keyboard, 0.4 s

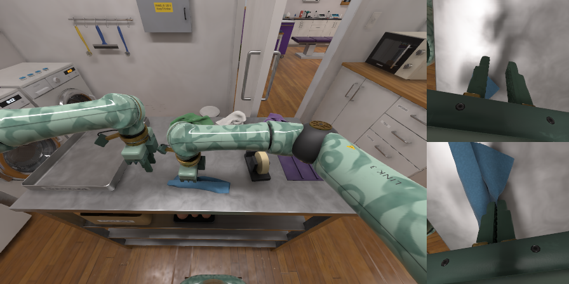R -70 446 273, 0 99 11, 6 -11 99, 2. L -213 394 285, -1 100 -1, -1 1 100, 24. Base. Head 0 45. Camera 477, 0 71 71, 100 0 0

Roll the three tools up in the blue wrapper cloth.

R> d1 r3 s12 i4 e1
